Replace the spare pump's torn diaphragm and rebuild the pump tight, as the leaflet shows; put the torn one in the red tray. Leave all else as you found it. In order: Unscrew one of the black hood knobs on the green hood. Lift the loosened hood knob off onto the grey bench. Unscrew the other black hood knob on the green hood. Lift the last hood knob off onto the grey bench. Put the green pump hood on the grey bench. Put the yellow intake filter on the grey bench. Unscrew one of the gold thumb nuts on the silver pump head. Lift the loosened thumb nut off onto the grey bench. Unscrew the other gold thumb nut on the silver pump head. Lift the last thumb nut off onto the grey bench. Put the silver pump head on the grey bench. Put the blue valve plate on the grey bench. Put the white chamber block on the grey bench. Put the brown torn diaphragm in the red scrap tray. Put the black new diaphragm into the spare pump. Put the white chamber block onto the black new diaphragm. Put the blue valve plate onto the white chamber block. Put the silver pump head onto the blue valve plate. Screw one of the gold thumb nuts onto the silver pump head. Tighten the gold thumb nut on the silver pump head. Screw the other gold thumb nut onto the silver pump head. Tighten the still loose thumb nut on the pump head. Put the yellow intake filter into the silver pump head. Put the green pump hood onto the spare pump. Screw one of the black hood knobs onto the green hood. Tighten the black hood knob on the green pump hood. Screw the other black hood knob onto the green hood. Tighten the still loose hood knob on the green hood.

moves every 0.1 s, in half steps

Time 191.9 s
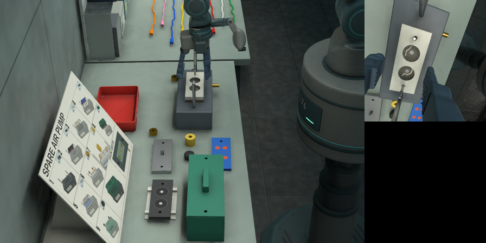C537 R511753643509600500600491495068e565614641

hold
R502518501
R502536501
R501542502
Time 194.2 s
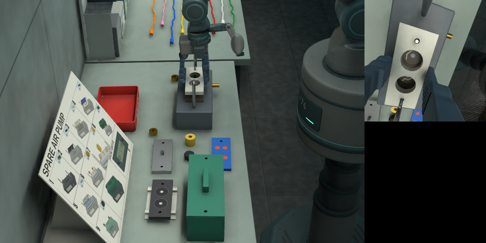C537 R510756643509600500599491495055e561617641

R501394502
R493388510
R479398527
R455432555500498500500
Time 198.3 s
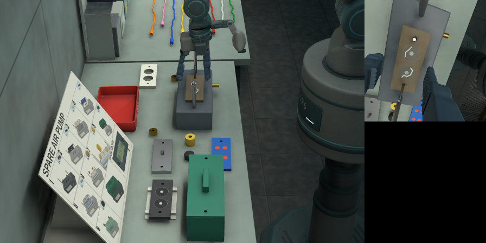C537 R511755643509600500599491496068e564615641

hold
R502498499
hold
R502500499
R502518499
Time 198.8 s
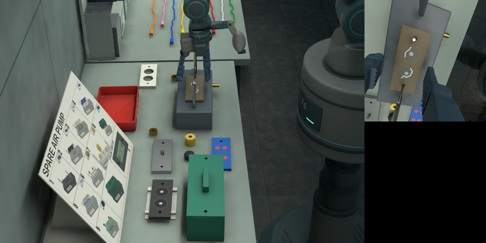C537 R511756643509600500599491496068e563616641

R502538499
R502542499
R500534500
R500518500501500502500
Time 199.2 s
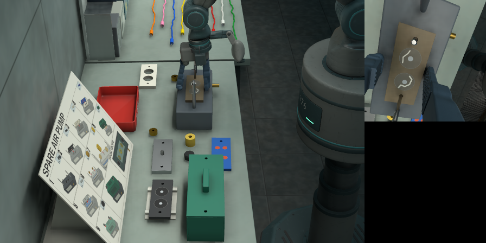C537 R510765643509600500599491496068e557620642

R498508499
R498500499
hold
hold
R502498499500500500460
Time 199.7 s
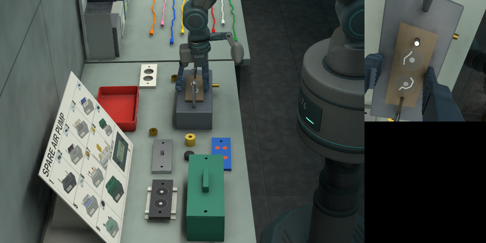C537 R510765643509600500600491496068e556621642

R502498499500500500460
R502498499500500500460
hold
R504498499500500500460
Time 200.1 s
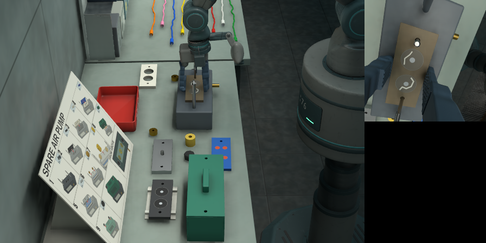C537 R510765643508600500600492496055e556621642

R504498499500500500490
R504498499500500500490
R504498499502500499490
hold
hold
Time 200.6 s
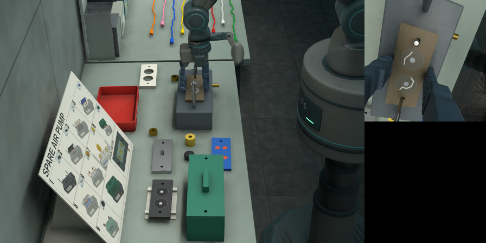C537 R510765643508600500600492496054e557621641

R502498499499500498500
hold
hold
hold
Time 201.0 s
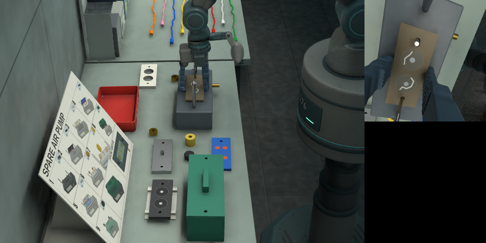C537 R510765643509600500600491496054e556621642

R504476499
R504452499
R502420499
R499402498
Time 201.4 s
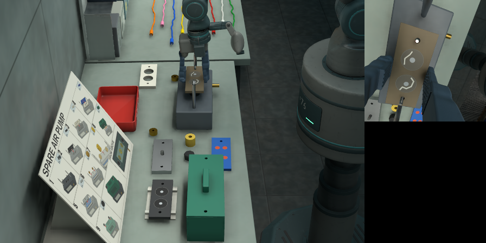C537 R510754644509600500599491496054e562616641

R489412497
R472440496
R436472494
R404494491500498500500
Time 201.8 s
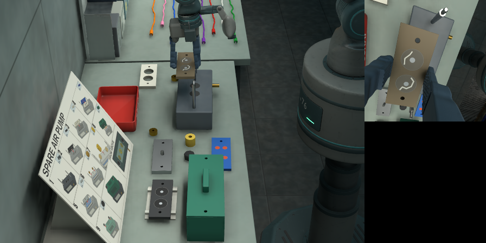C537 R500743643509600500599491496054e566613641

R381518491
R374538491501496502500
R372568489
R372590489499496504500
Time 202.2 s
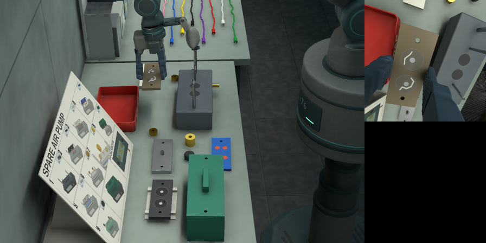C537 R474754640511599500599489498054e547630640

R374594491
R383578490499498504500
R412554492501498504500
R442532494
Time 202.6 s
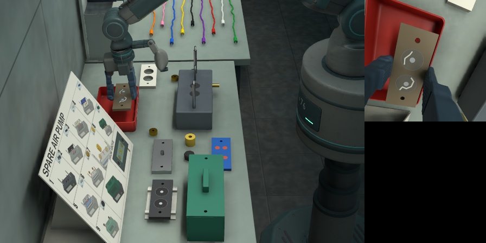C537 R452769639510599500599490500054e530655639

R472512498
hold
hold
hold
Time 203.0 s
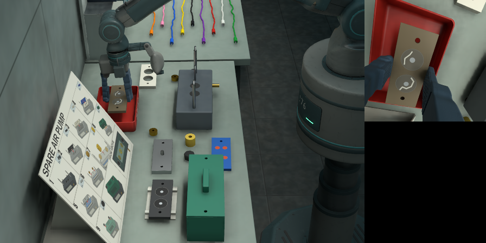C537 R450770639509600501600491500054e528659639

R502512499501500502500
R501528502503500503500
R502542501
R502544499
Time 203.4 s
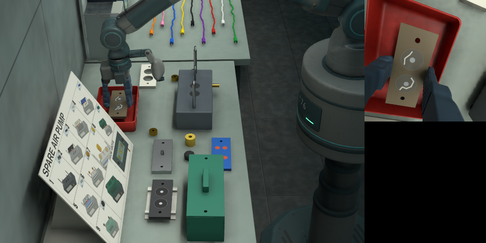C537 R450777639508600502600492500054e527662639

R502538499
R504528499
R504514499
R504508499500500500510
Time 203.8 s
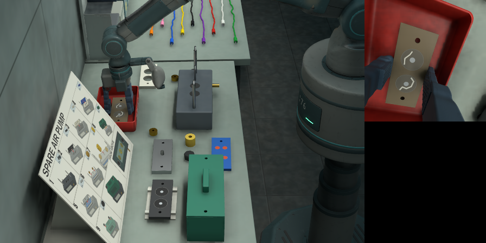C537 R450782639508600502600492500054e526666639

R502502499500498500507
hold
hold
hold
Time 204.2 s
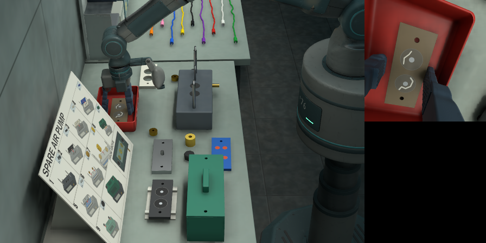C537 R450783639508600502600492500065e525667639

hold
hold
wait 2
R504476499
R506450498
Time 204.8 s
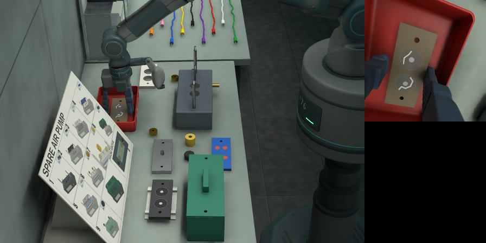C537 R450782639508600502600492500062e526666639

R506414498
R508394491500502500506
R512382471
R523382443
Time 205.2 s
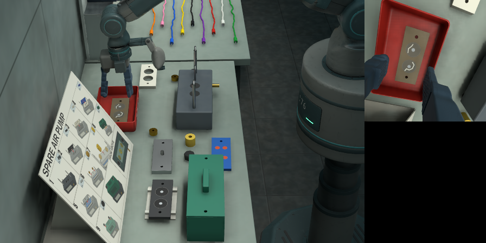C537 R451762637507600501600493499062e531653638

R534382409
R542384386
R547394374499502498500
R547410374
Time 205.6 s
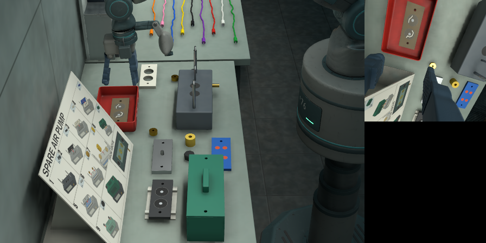C537 R458739616507600502600493499068e541638627

R547442374498502499500
R546474372
R546512372498502499500
R547542374499502498500
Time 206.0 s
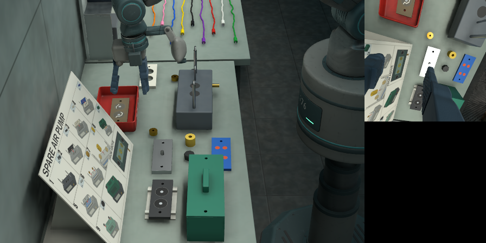C537 R468732589508600501600492498068e548633616

R547576374
R545598375498502499500
R545612376
R545610376
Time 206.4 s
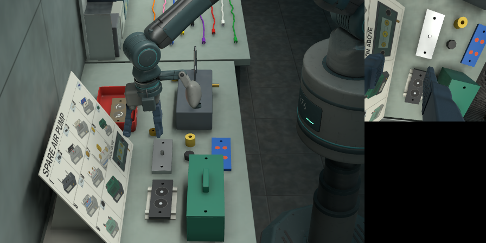C537 R477751563509600501600491496068e547642601

R546596378498502501500
R542580386
R531554414
R521534444
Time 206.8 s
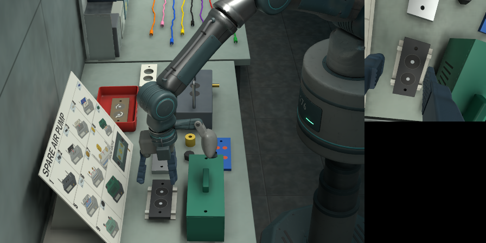C537 R485769540509600501600491495068e547654586

R510512476
hold
hold
hold
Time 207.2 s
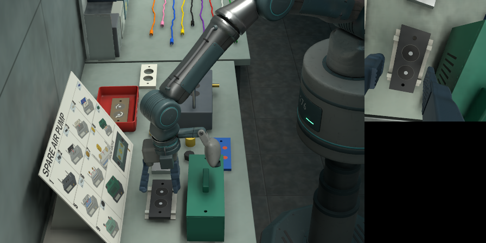C537 R487771536509600500600491496068e547656584

R501498502
hold
hold
R499496504
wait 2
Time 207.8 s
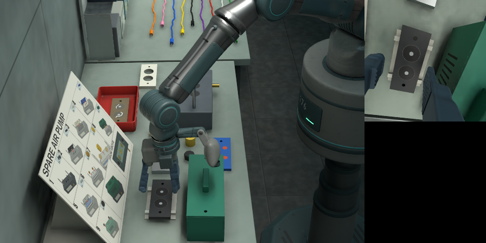C537 R486771536509600500600491496068e547656585

hold
R503518503
R501538504
R501546504
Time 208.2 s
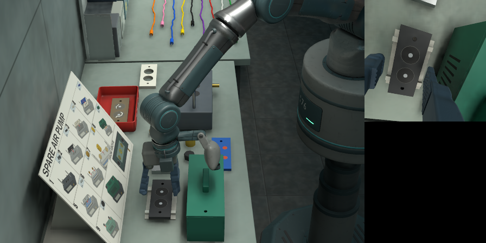C537 R486775537509600500600491496068e546659584

R499534502
R499518502
R497506503
hold
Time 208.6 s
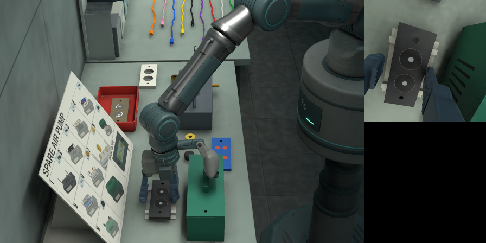C537 R486780537509600500600491496068e545662583

hold
R501496502498500501460
R501496502498500501460
R501498502500500500460
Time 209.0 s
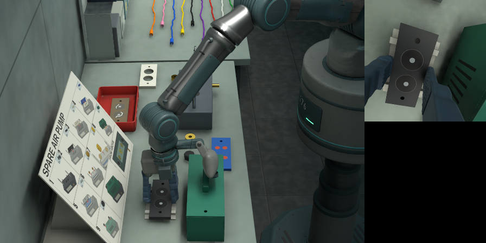C537 R485780537509600499600491496055e544662584

R501498504500500500460
R503498503500500500490
R503498503500500500490
R502498501500500500490
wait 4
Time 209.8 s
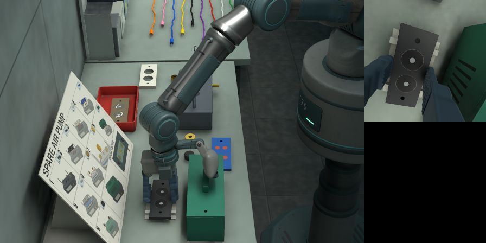C537 R485780537509600499600491496054e544662584

R502474506
R503448512
R508412535
R517392566
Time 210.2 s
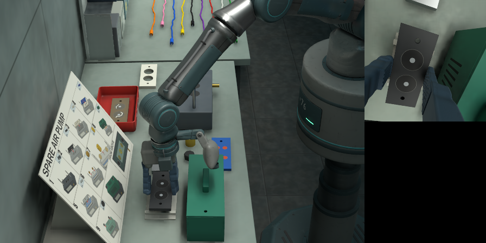C537 R486771539508600500600492496054e547655586

R525378599
R529378623
R532380632
R533388634
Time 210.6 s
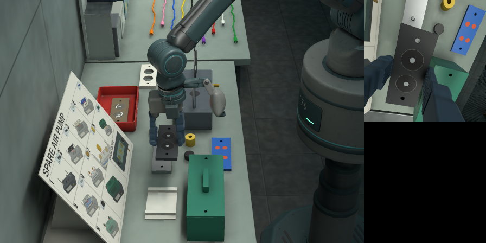C537 R491747562508600499600492496054e556630602

R533412634
R533440634
R533470634
R533488634
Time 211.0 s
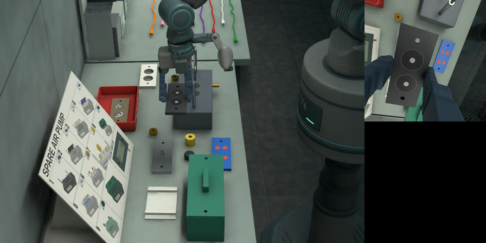C537 R497734589508600499600492496054e566616618

R533496634
R533498634
R533498634
R532498632
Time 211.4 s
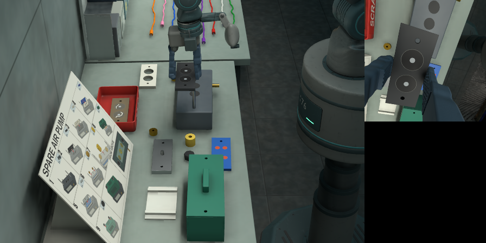C537 R504734617508600499600491496054e572610630

R531498628
R528504619
R522524589
R514548556
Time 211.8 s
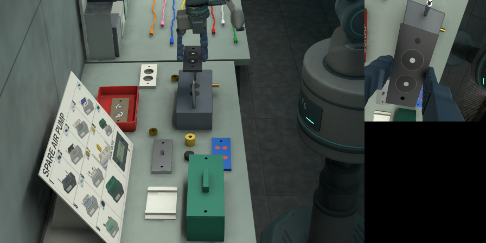C537 R509736640508600499600491496054e575608640

R507562525
R504560507
R502544499
R504526499
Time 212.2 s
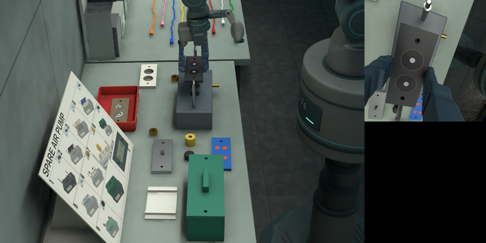C537 R509748644509600500599491496054e568613641

R504510499
hold
hold
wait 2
R503496497
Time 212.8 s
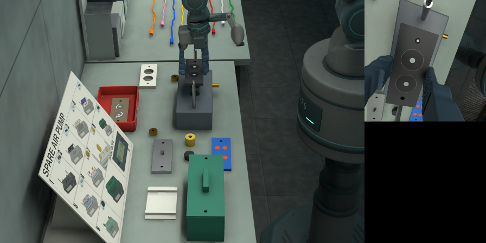C537 R509750644509600500600491496054e567613641

R503496495
hold
hold
hold
R502500499
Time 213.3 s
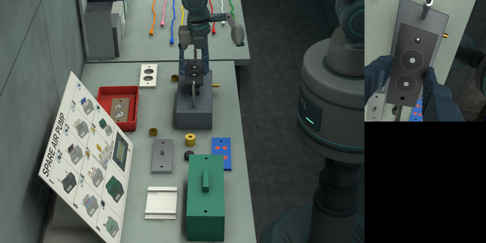C537 R509750643509600500600491496054e567613641

R504504499502500501500
R504508499
R504508499
R502506499
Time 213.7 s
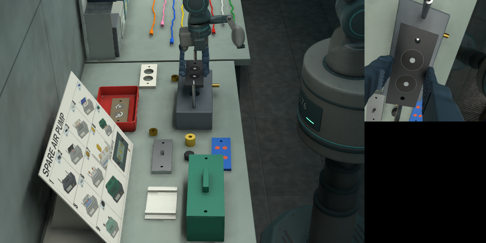C537 R510751643508600500600492496054e566614641

hold
hold
R502500501
R502496501
R502494501
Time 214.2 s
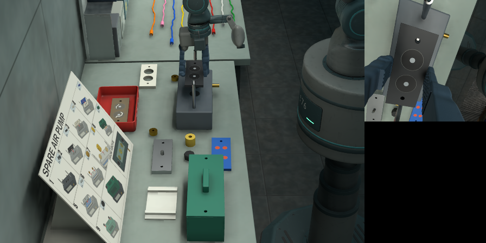C537 R509751643508600500600492496054e566614641

hold
R504500499
R504506499
hold
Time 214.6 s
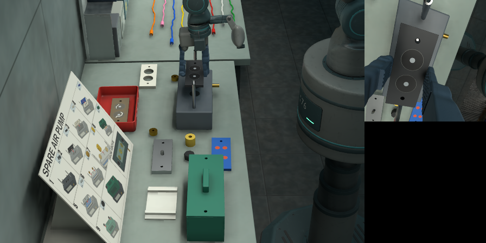C537 R510751643508600500600492496054e566614641

hold
hold
R502496499
R502498499
R502508499
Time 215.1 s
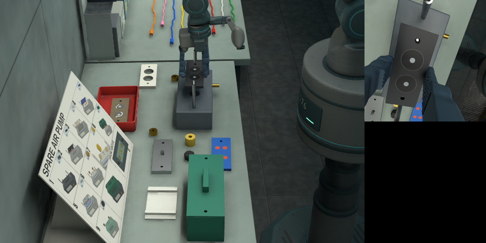C537 R510752643508600501600492496054e565614641

R501516498
R501518498
R503512497
R504506499
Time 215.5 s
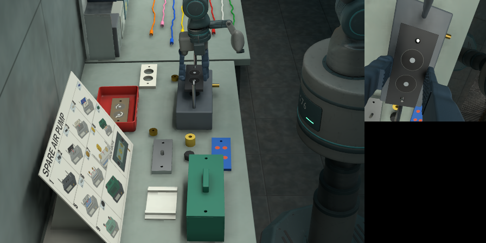C537 R509755643508600501600492495054e563615641

hold
hold
R504500499
R504496499
hold
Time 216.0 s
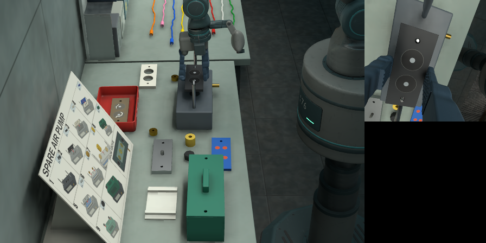C537 R509755643508600500600492495054e563615641

R504496499502500499500
R504500499
R504506499
hold
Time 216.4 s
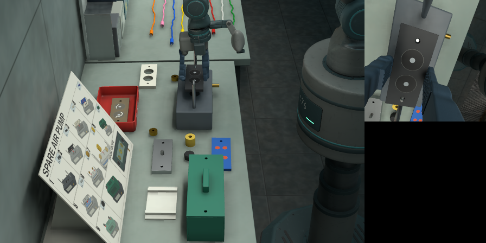C537 R510755643508600500600492496054e563615641

hold
R504500499
R504496499
hold
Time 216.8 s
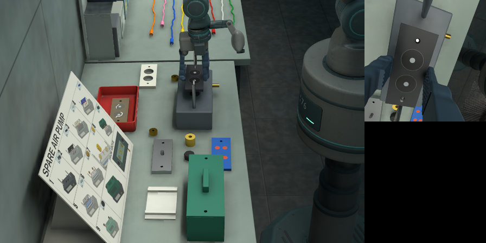C537 R510755643508600501600492495054e563615641

hold
R502502499
R501506498
hold
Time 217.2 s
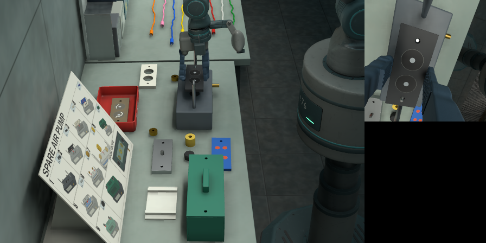C537 R510755643508600500600492496054e563615641

hold
R504500499
R502496499
hold
R501496498
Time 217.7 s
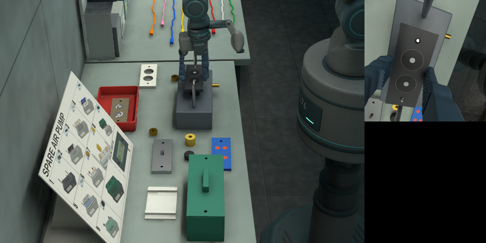C537 R509755643509600501600491495054e563616641

R501502498
R501506498
hold
hold
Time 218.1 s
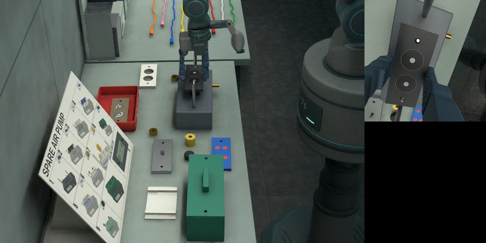C537 R509755643508600500600492496054e563616641

R501500498
R501496498
R503496497
hold
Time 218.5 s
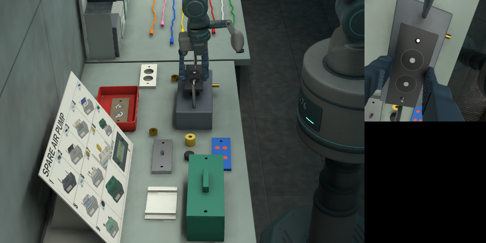C537 R509755643509600501600491495054e563616641

R503502497
R503506497
hold
hold
R503500497
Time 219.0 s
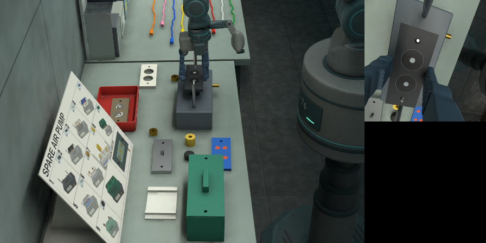C537 R509755643508600500600492495054e563616641

R503496497
hold
hold
R505502496
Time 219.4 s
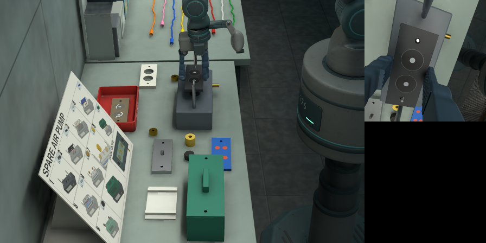C537 R509755643509600501600492495054e563616641

R503506497
hold
hold
R503500497
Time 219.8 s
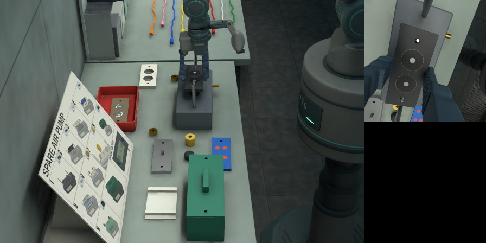C537 R509755643508600500600492495054e563616641

R503496497
R504496499
hold
R504502499
